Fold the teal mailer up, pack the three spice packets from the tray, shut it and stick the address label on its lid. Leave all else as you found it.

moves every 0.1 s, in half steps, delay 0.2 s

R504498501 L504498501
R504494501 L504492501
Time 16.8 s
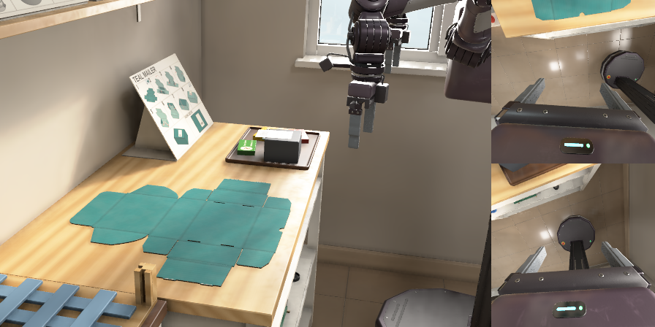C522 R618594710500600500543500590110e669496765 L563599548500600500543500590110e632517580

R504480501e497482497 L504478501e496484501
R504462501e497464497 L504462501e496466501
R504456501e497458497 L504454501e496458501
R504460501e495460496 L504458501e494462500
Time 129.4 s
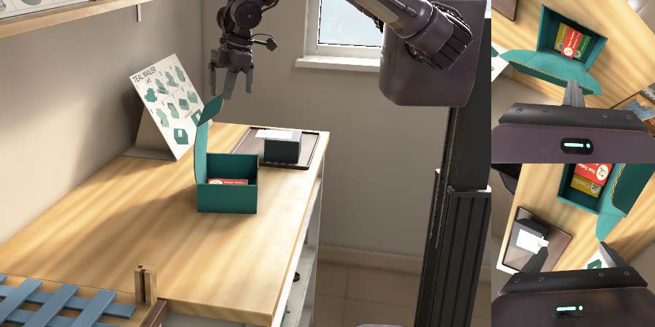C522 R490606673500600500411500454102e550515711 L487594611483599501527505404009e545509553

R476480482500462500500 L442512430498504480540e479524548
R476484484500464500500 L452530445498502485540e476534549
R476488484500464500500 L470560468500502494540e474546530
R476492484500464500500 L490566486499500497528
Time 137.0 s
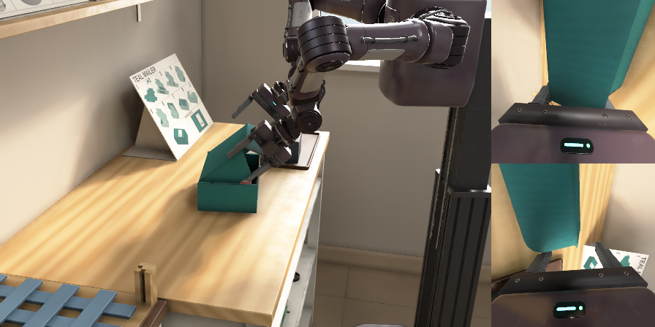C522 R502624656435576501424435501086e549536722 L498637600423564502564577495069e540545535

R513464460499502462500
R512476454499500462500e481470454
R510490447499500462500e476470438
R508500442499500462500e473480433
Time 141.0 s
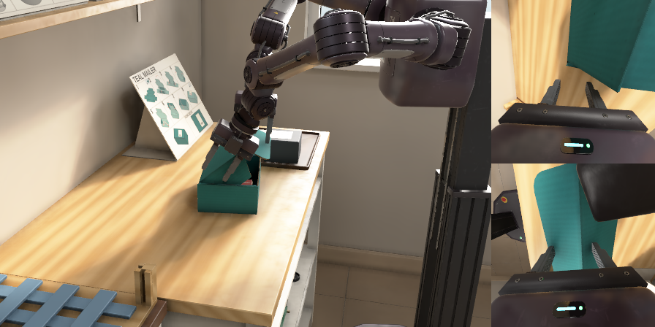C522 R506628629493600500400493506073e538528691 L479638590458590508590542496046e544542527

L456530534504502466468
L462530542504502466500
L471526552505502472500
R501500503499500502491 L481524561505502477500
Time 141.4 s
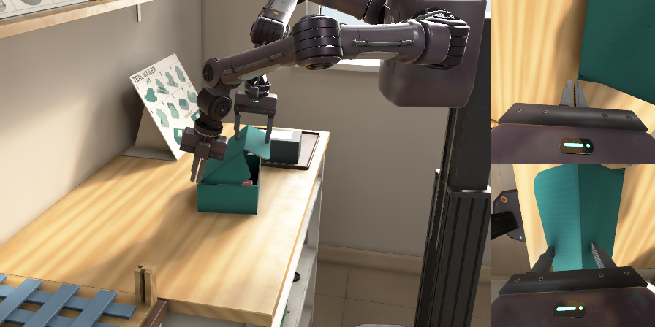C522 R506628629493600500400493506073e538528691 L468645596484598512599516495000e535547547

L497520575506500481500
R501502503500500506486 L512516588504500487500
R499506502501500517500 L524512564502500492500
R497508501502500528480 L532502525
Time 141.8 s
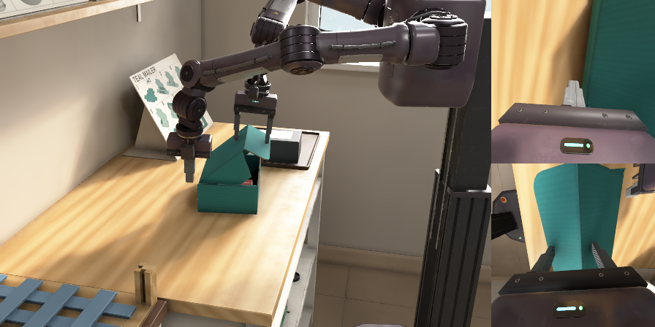C522 R506628629490600500401490506073e538528692 L466651613500599517600501494000e533556573

R499510497504500535500e500496494 L526498496
R497510495503500539495e498496485
R495510496502500532500 L506498495
R496508501501500523500
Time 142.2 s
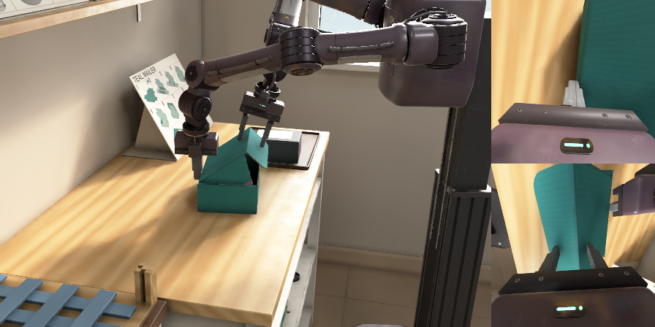C522 R505630629466594502406466505048e538527691 L471651616501598517600500494000e533556571

R497506501500500521500
R497506501500500521500
R497506501502500521500
R497506501502500521500
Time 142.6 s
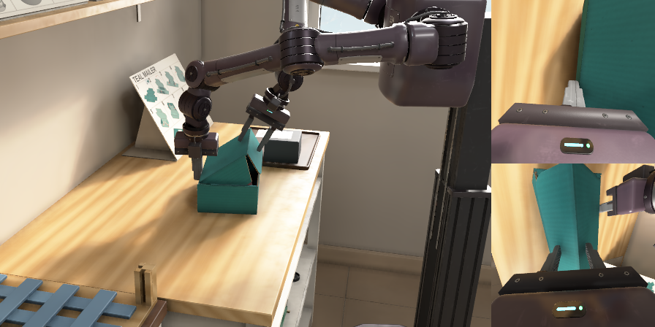C522 R504632629451587502413451505048e538528687 L470651616501599517600500494000e533556571

R497508501502500521500
R497506501503500524500
R501512503502500526500
R506520502502500526500e494528446
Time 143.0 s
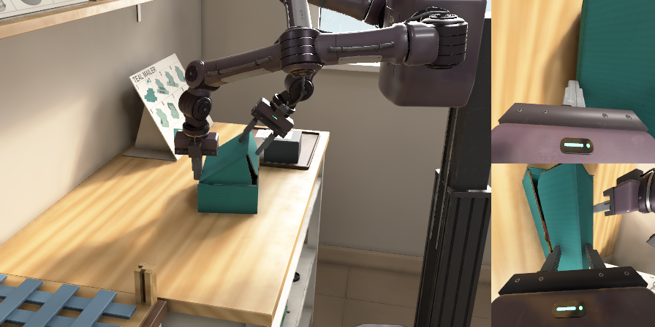C522 R504633629439579503421439504049e537529684 L470651616501599517600500494000e533556571

R508526500503502524500
R511526499502502520500
R508518500500500513500
R504508501
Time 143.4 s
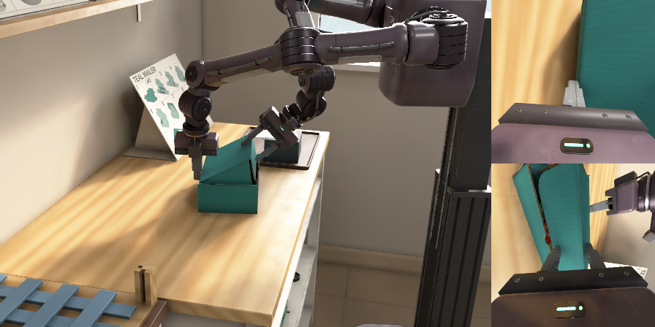C522 R505637629425567504434425504049e536535673 L470651616501598517600500494000e533556571

hold
R502500501
R502500501500500500503
R506502500499498489500
R514504496500496473511
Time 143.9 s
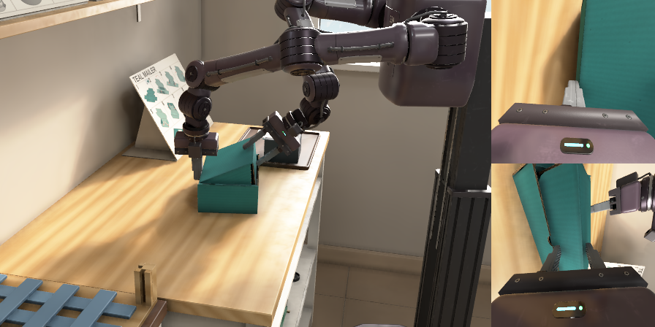C522 R506639629423564504436423503049e536539669 L470651616501598517600500494000e533556571

R521508494498496466500
R528514496497498463515
R528518498499498462500
R523522499499498462500e502498534
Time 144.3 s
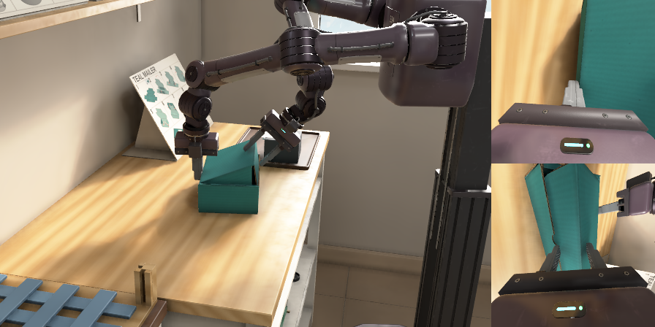C522 R509640628437577502423437502064e536534679 L471651616501598517600500494000e533556571

R518522497498500466500
R513520498498500468500
R511520499498500472500
R506520500498500479500
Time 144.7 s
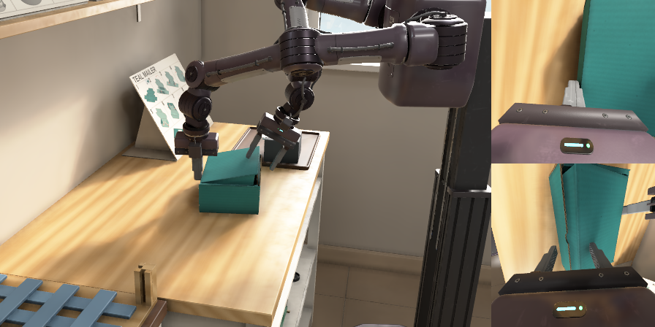C522 R513645628460591501409460502064e536535685 L471651616501598517600500494000e533556571

R504516501500500487500
R502512501
R502508501
hold
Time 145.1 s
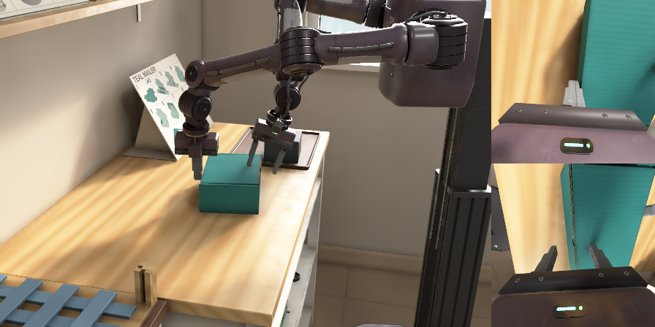C522 R514649628472596500404472502064e536537687 L471651616501598517600500494000e533556570

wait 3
L505498497
hold
L505498497
hold
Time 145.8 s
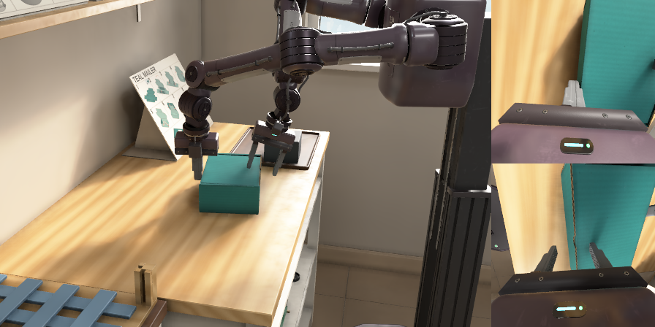C522 R514650628472596500404472502064e535538686 L471651616501598517600500494000e533556570

hold
R505462516501502498496 L504458489e497470489
R509428538499502496500 L505420472
R511438566498504493500e525454575 L515426444497498501500
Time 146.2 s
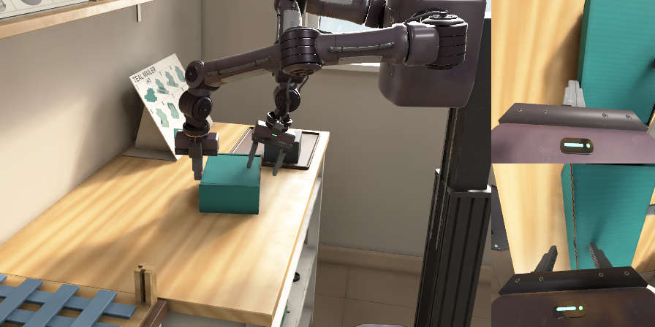C522 R514649628473596501404473502064e536536688 L471650616501598517600500494000e532553568

R511468592499504489500e531470589 L529452421496496501500
R508482601500504487500e536484593 L531462409496496499500
R506486602500506487500e542502599 L527468414496496499500
R505488604498506487500e549518599 L517482447
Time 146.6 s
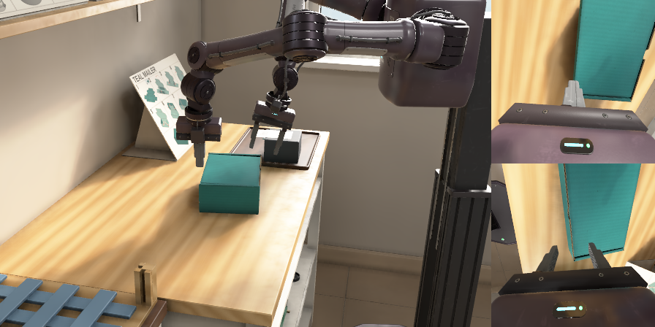C522 R515638645478598500402478505060e543528708 L474636602500599515600501496000e535543549

R507492605498504487500e555522593
R508496607499506483500e553524578 L504498501
R508500607498506479500
R507502605498506479500
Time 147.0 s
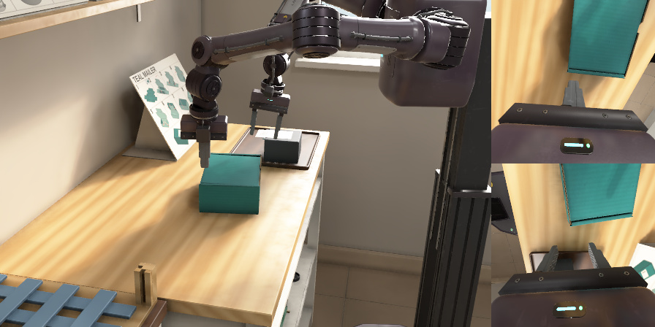C522 R516636668489599500401489509060e555532729 L477633592500599514600500498000e537541543

R507502603500506479500
R506502600499504477500
R506502594498504479500e512502510
R505500558500504487500e502496501
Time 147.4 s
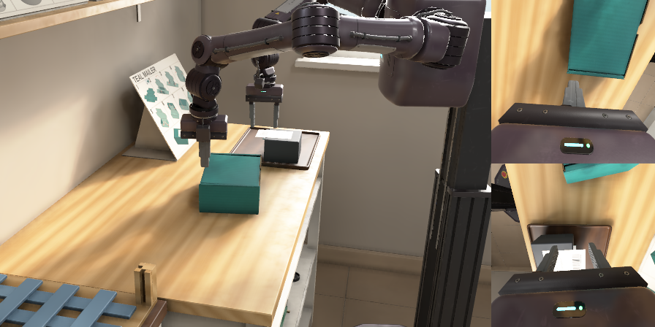C522 R517636692506600498401506514060e564535738 L477633593500599514600500498000e537541543

hold
R503498497
hold
hold
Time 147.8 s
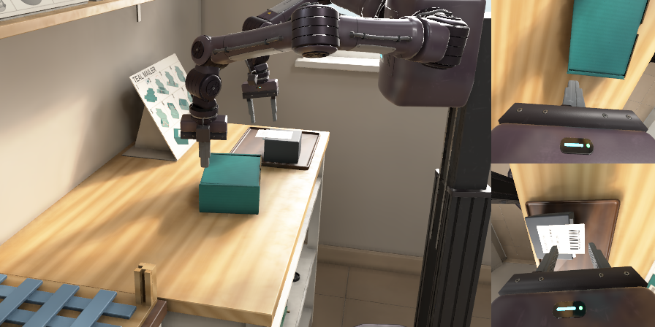C522 R518637703514599497402515515060e565534739 L477633593500599514600500498000e537541543

hold
hold
R501500496 L501500498
hold
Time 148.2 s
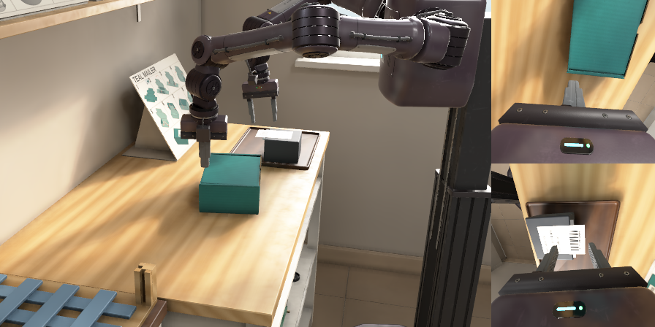C522 R518637702514599497402514515060e565534738 L477633593500599514600500498000e537541543

hold
hold
R504524501
R503550503e486536498
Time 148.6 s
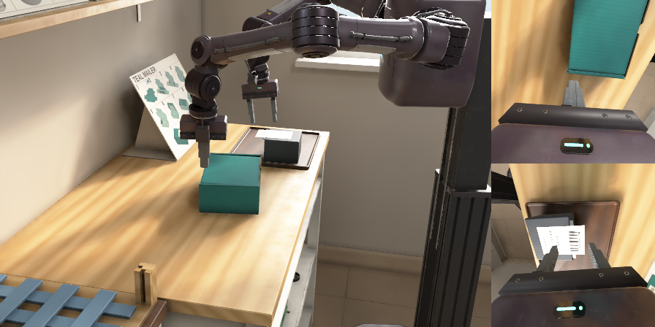C522 R517637702514599497402514515060e565534738 L476633593500599514600500498000e536541544

R506546502500502500500e488536498
R506528500
R509512499
R514500496
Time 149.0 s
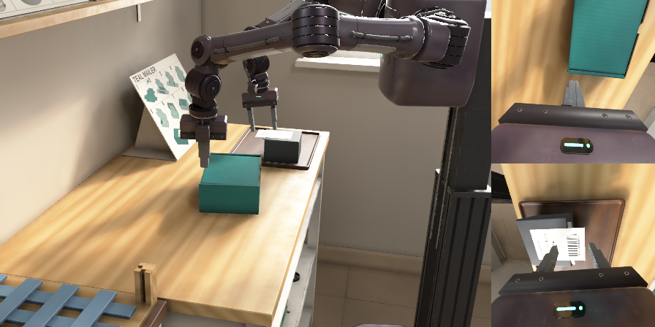C522 R518645702515599497402515516060e563539738 L476633593500599514600500498000e536541544

R512488495
R509480497
R511478497
R516478497
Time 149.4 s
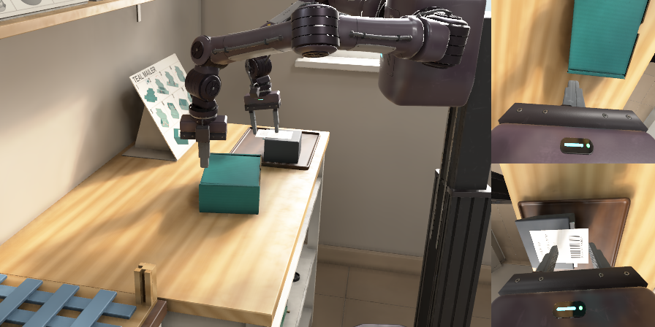C522 R520645702514599497402514516060e565540740 L477633593500599514600500498000e536541543

R523484495
R525490495500500500460
R511498497500500500460
R494502500500500500460
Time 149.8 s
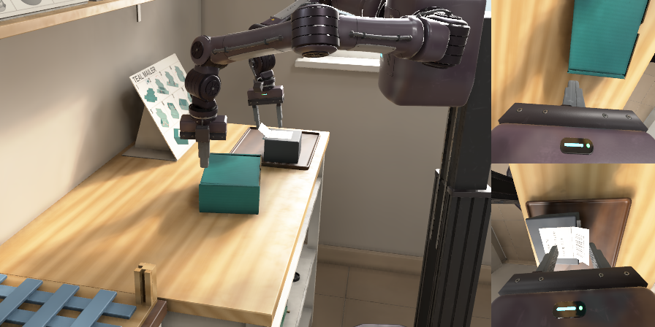C522 R523641702514599497402514516060e568539742 L476633593500599514600500498000e536541544

R485504502
R484504499
R492502500502500501464
hold
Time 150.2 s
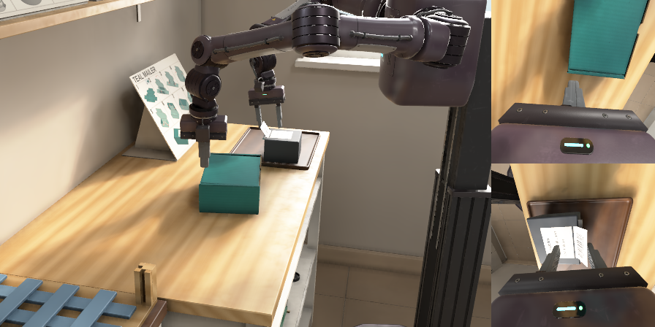C522 R522642702514599497402514516037e566539740 L476633593500599514600500498000e536541544

hold
R503498499500500500494
hold
hold
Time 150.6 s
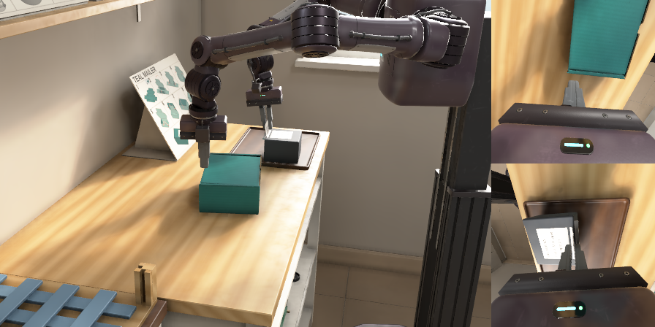C522 R521642702514599498402514516001e566539740 L477633593500599514600500498000e536541543

hold
hold
R500454494
R498414487499496504500
R493418477502478515500e514468502
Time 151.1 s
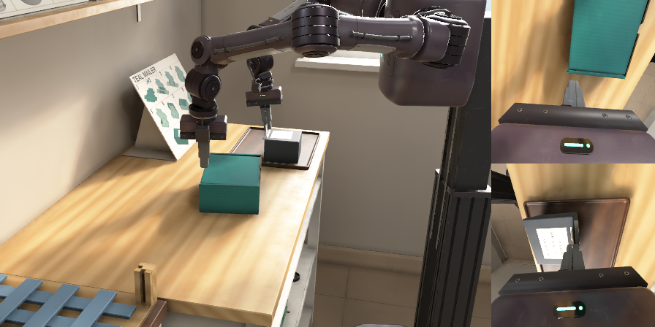C522 R521641702515599498402515516000e567538740 L476633593500599514600500498000e536541544

R494442471506460527500e519472506
R491454463506452533500e519480506
R490460459506448535500
R487468454508448536500
